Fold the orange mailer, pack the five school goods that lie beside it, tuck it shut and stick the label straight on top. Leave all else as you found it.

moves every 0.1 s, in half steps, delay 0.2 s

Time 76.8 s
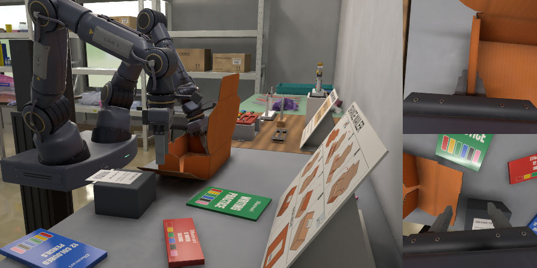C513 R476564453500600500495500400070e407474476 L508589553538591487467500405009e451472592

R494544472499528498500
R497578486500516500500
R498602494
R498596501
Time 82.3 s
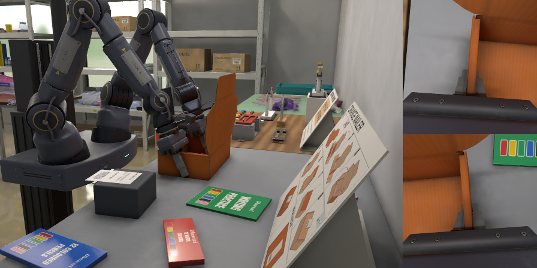C513 R489589495538591486468500405010e422472503 L508589553538592487468500405009e452472591

hold
hold
hold
R500510500500500494490 L505500502
R500494504 L505496507
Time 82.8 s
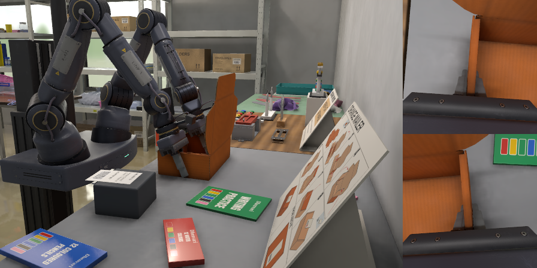C513 R489590495538592487468500405010e422472502 L508589553538592487468500405009e452473591

R507492525 L509496529
R517494551496498495500 L514496555500498496500
R521496563499496496500 L515500567
R521496563499496498500e515504533 L515500567500496500500
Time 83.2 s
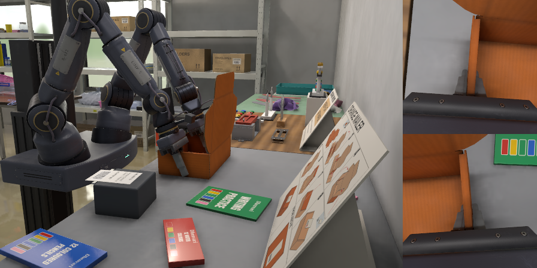C513 R489589497539591487468500405009e421472504 L509589555540591486468500405009e450472592

R521498561499496498500 L514500565
R521498563499496498500 L515500567502496499500
R521498563499496498500 L515500567502496499500
R520500559499496498500 L514500565502496499500
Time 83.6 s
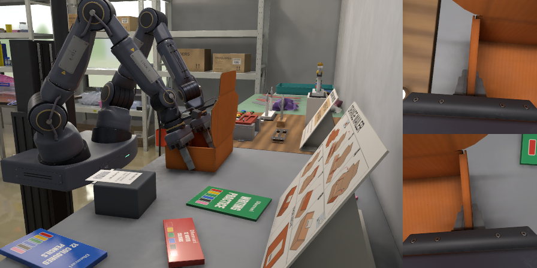C513 R494589510540591487470500405009e424472512 L512589569540590487470500405009e451471600

R521500561499496498500 L514500565502496499500
R518500555500496500517 L512500560500496500517
R511500536 L508502540
R504502511 L503504514
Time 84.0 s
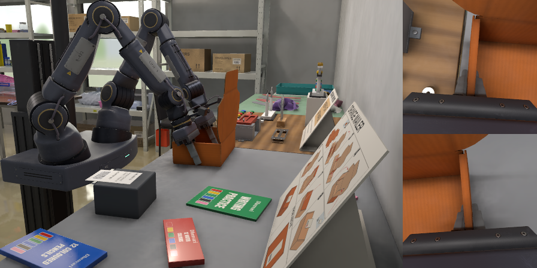C513 R499589523540591488472500404009e427475519 L515589582541590488472500404009e452471610

L500502500502500499500
R497498497 L500500500503500501500
R495480498502500510500 L498484501504500509500
R494460500507500523500 L496460501506498521500
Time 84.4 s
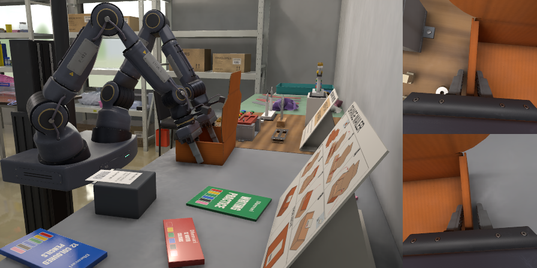C513 R501589528540591489473500404026e428476521 L516589587540591489473500404026e453471614

R492446501509500531500 L493444498507500529500e492504548
R489444500509498531500 L490444497507500531500e498504529
R490444502509500531500 L489446500507500531500
R491446499509500531500 L490446502509500529500
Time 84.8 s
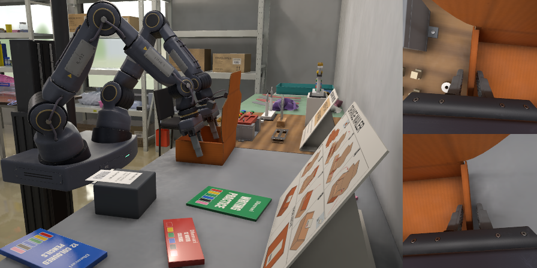C513 R500582528527596492473500404026e428475511 L516582588527596493474501403026e452472622

R487456488509500529500 L494454513508500527500
R485468476507500523500 L498468524507500523500
R489494481503500514500 L499494520503500514500
R495516491 L498516507
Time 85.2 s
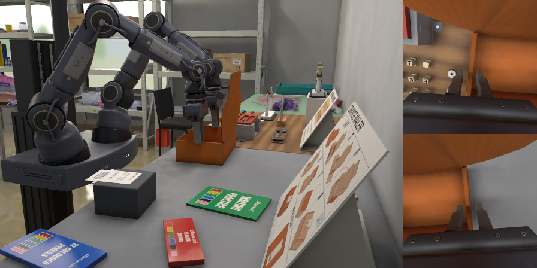C513 R498571527506600499474500404026e429476504 L514571589506600499474501403026e452472623

R497526499 L498526501
R497522499 L498522501
R499518498 L499522503
R499516498 L499518503
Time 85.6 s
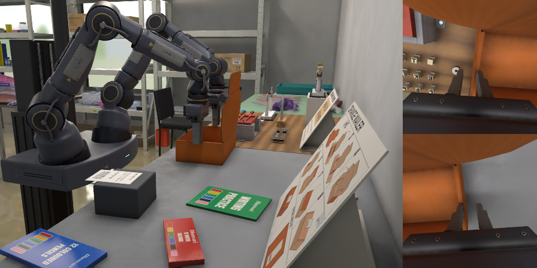C513 R497572525500600500474500403026e431478502 L515572592500600500474500404026e455474623

R499496498 L499498503
R496474500498500501540 L494478502503500501540
R478458508497500499540 L475460503502500499540
R456452519499500498540 L454452502501500497540
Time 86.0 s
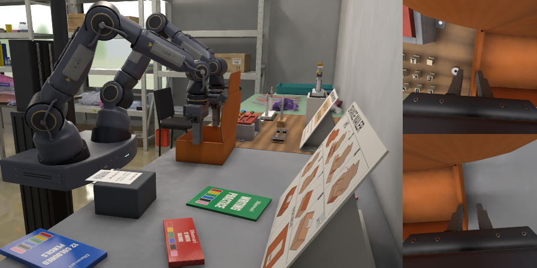C513 R497572525500600501474501403026e431478502 L515572592500600499474500404026e455474623

R446454522500500500537 L442452505501500497540
R452460520 L446460505500500500533
R470476511 L468476501
L487490499
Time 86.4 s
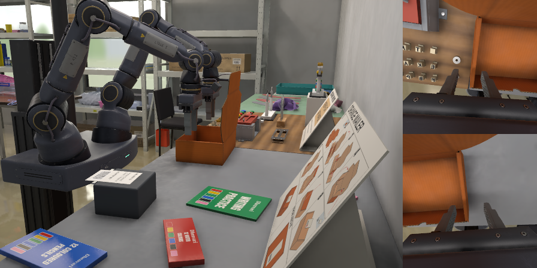C513 R490563528500600500474500403062e423473502 L507563592501600500474501404052e445470626

hold
R500500500
hold
hold
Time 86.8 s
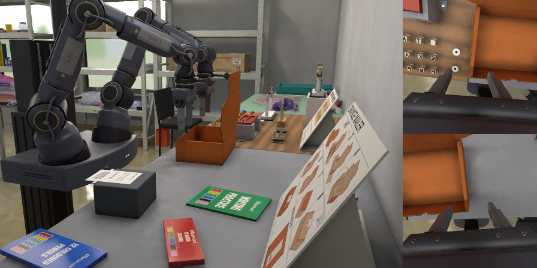C513 R486560530500600500474500404070e420471501 L503560593500600500474500404070e441468628

hold
hold
R497500499
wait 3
R510504469499484498540
R522508438499470498500
R529510423500464500500
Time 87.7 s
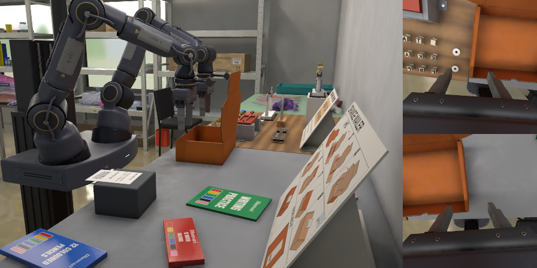C513 R486560530500600500474500403070e420471501 L503560593500600500474500404070e441468628

R528510426500464500500
R528510426500464500500
R528510426500462500500
R528510427500462500500
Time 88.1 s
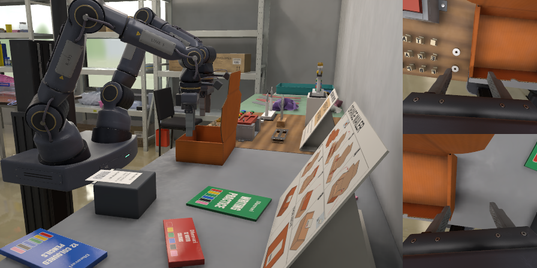C513 R492562516500600500498500400084e422473495 L503560593500600500474500404070e441468628

R530510425500462500500
R528508427499464498500
R526510428499464498500
R526510428500464500500
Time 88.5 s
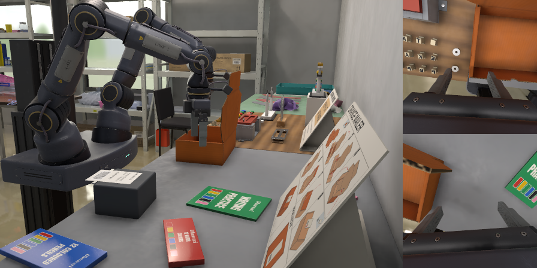C513 R498565500500600500525501403110e426478488 L503560593500600500474500404070e441468628

R528510427500464500500
R530510425499462498500
R528510426499462498500
R528508427500464500500
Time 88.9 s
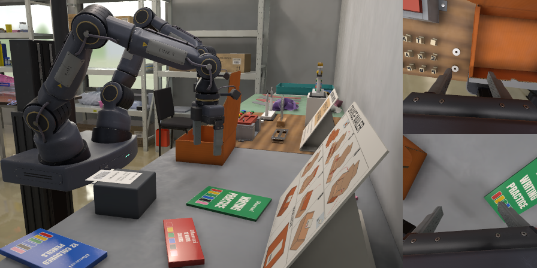C513 R505567484500600501550501413110e430484481 L503560593500600500474500404070e441468628

R528508427500464500500
R530510427497464499500
R528510427497462499500
R528510427500462500500
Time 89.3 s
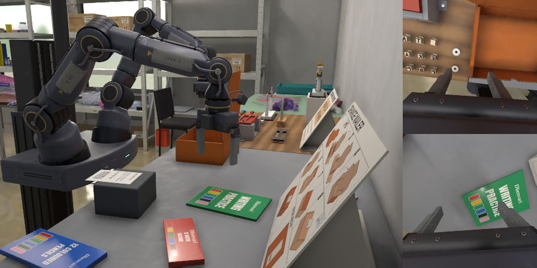C513 R511569469499600501571501430110e435492475 L503560593500600500474500404070e441468628

R526508433500466500500
R517506455499478498500
hold
R497498499
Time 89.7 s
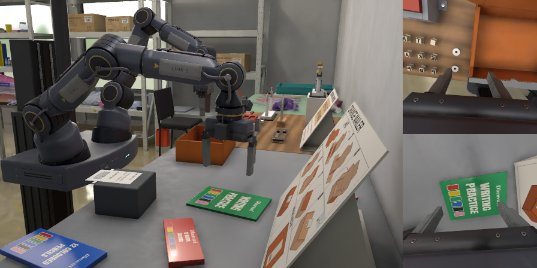C513 R517571453499600500587501452110e442503471 L503560593500600500474500404070e441468628

hold
R498502501
R497526499
R495552498
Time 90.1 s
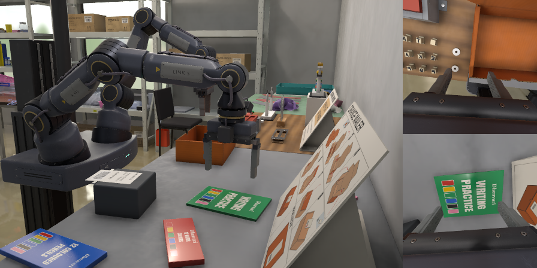C513 R518572451500600500589500455110e442505470 L503560593500600500474500404070e441468628

R492568496
R494564496500498500500
R495548498
R496532500
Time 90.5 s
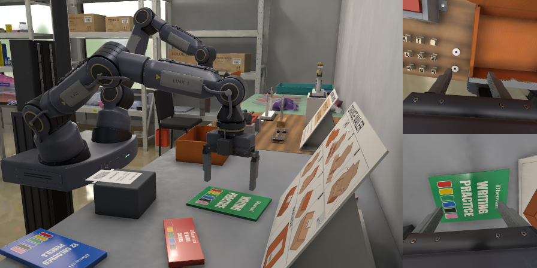C513 R517581451500600500589500454110e442507469 L503560593500600500474500404070e441468628

R498522501
R498520501500502500500
R497512503500506500500
R493510505500510500500
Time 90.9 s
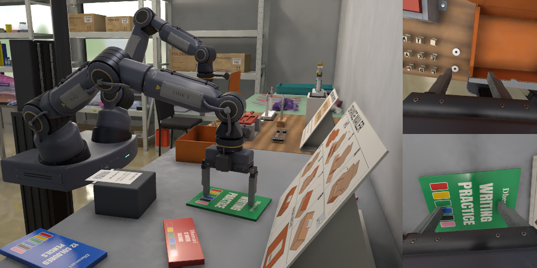C513 R517589450500600500589500455110e443510468 L503560593500600500474500404070e441468628

R490510508500516500500
R489510511500522500500
R485510510500530500500
R483510513500536500500
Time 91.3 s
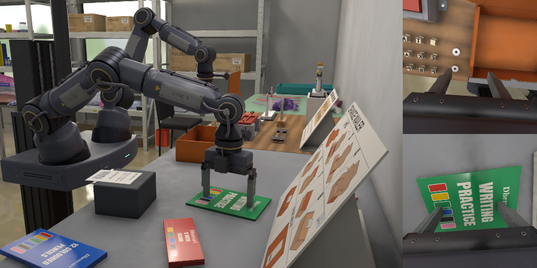C513 R516590451500600500586500449110e443509468 L503560593500600500474500404070e441468628

R482510513500538500500
R482510513500538500500
R482510513500536500500
R483510511500536500500e493490498
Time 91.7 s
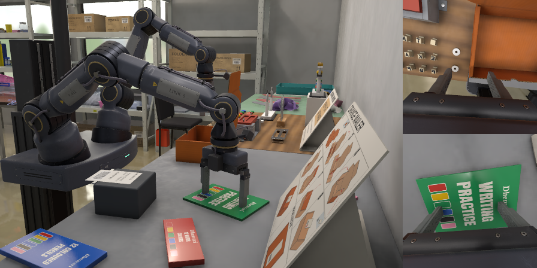C513 R514590453500600500572500431110e441505469 L503560593500600500474500404070e441468628

R483510511500536500500
R482510513500538500500
R482510513500538500500
R482510515500536500500
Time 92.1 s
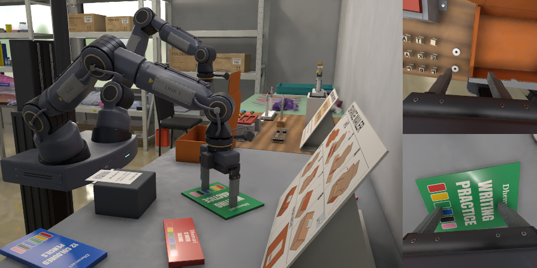C513 R511590455500600500552500415110e439502469 L503560593500600500474500404070e441468628

R482510513500538500500
R482510513500538500500
R482510513500538500500
R482506513500536500500
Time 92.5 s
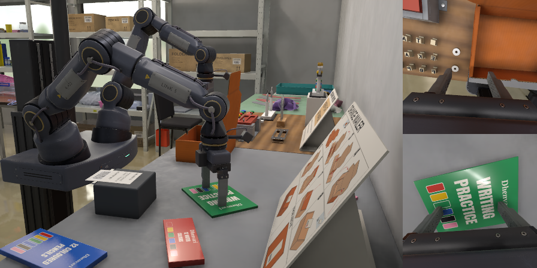C513 R508590458500600500528500404110e437498471 L503560593500600500474500404070e441468628

R486486509501524502500
R493458505
R498420501499504498500 L498498501
R498408501
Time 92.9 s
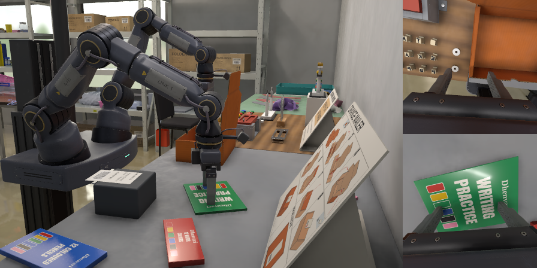C513 R505589460500600500507500400110e436495473 L503560593500600500474500404070e441468628

R498434501
R498476501
hold
hold
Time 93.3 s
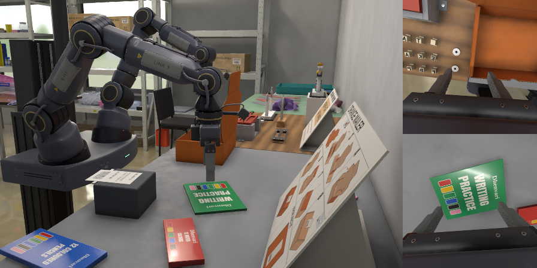C513 R505574460501600500505500400110e432489475 L503560593500600500474500404070e441468628

R499460496500504500460 L492500462500512500500
R501428491500512500500 L486502422500522500500
R503440484500524500500 L484502401500528500500
R505484479501532502500 L486502405499526498500
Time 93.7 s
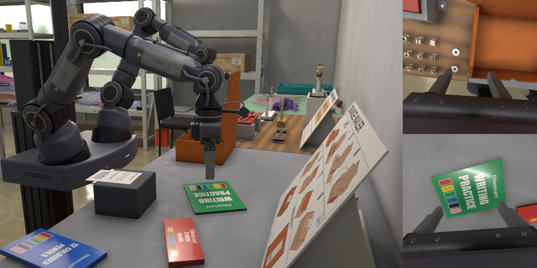C513 R505571460500600500504500400110e431488475 L503560590500600500471500404070e442468627

R506504476501536502500 L486502405499528498500
R505508473501538502500 L484502406499528498500
R505506474500538500500 L484502406498526501500
R505508474500538500500 L484502406498526501500
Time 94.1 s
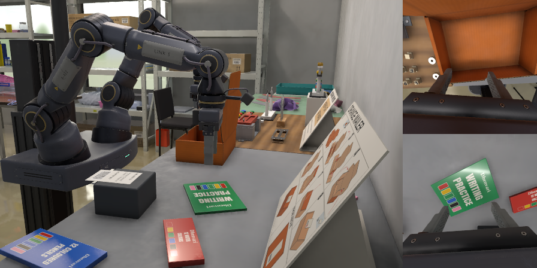C513 R506564456499600500483500401077e432489475 L500561570501600500453501412070e448470620

R505506474500538500500 L486502405499528498500
R505508474500536500500 L485500408499526498500
R505506474500536500500 L485502408498526501500
R504506477500536500500 L485502408498526501500
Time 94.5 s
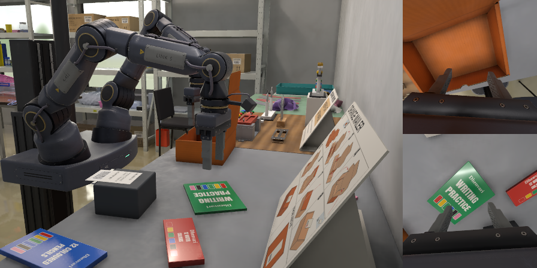C513 R508566450499600501456500410070e435492475 L497562549501600500436500423070e455472609

R506506476500538500500 L484502406499528498500
R505506474500538500500 L483502404499528498500
R505508474500538500500 L486502405497528499500
R506506476500536500500 L487502409497526499500
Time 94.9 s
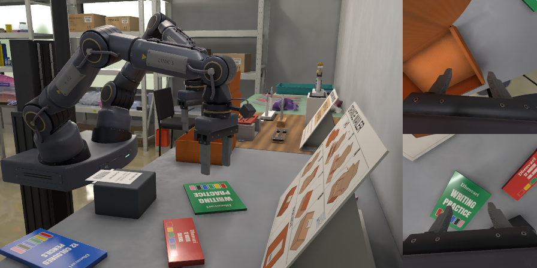C513 R509567445499600501434500425070e438496474 L494562530501600499422500437070e460477596

R507506478500536500500 L489504408500526500500e518544429
R506506476500536500500 L494508410500528500500
R505506474501538502500 L513518414497530499500
R504506477501538502500 L531526422497528499500
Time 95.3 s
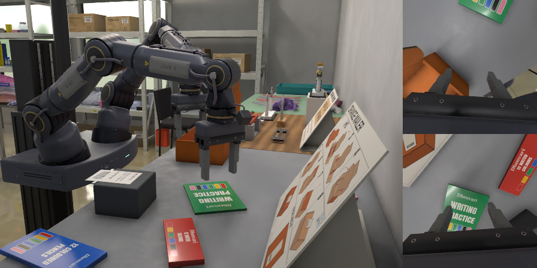C513 R511569439499600502416501446070e441501472 L491563509501600499411500454070e463484581

R505506479500536500500 L546536434499528498500
R504506477500534500500 L552540444499526498500
R501502487500522500500 L537526469497516499500
L516508492497506499500
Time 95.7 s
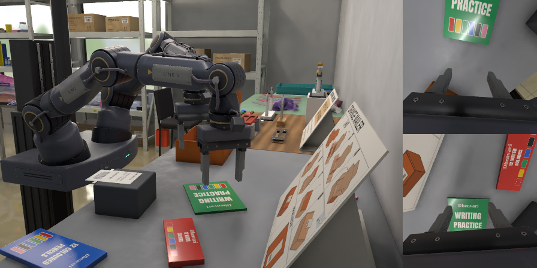C513 R512571434499600503404500471070e444508470 L497568492501600499404500474070e467498565

R498496505 L501496504
hold
R499504503 L498504501
R500532504 L499532496500498500500
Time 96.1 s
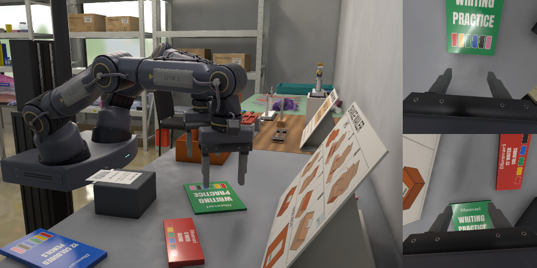C513 R513571432499600503402500481070e445511469 L502572488501600498402500481070e468504560

R500564506500498500500 L500564494
R501580508 L500580494500498500500
R498574507 L500576496
R496554508 L499554498
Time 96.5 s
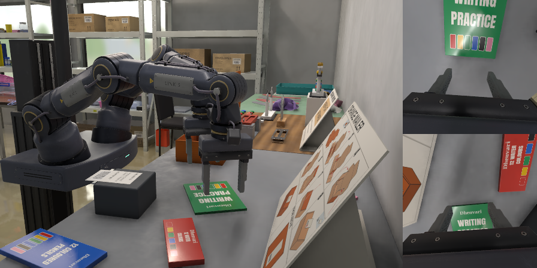C513 R513578432499600503402500480070e445512469 L502578487501600498402500480070e469508558

R496534508 L500536500
R497514514 L502514493
R494502519 L503504486
R495498515 L501502487
